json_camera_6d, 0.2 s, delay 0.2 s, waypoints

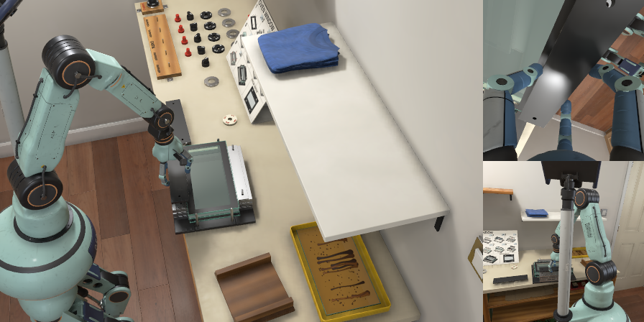R -215 34 1868, 11 67 73, -98 19 -3, 71, tips 0 -41 149, 37 26 149, -36 26 148. Base. Camera 1491, -3 -68 -73
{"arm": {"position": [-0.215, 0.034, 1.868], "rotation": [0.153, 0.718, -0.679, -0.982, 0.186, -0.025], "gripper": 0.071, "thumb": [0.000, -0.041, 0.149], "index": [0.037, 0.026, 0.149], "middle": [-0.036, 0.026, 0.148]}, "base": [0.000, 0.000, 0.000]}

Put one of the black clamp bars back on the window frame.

{"arm": {"position": [-0.215, 0.041, 1.876], "rotation": [0.149, 0.721, -0.677, -0.983, 0.182, -0.023], "gripper": 0.055, "thumb": [0.000, -0.021, 0.145], "index": [0.033, 0.015, 0.148], "middle": [-0.033, 0.016, 0.147]}, "base": [0.000, 0.000, 0.000]}
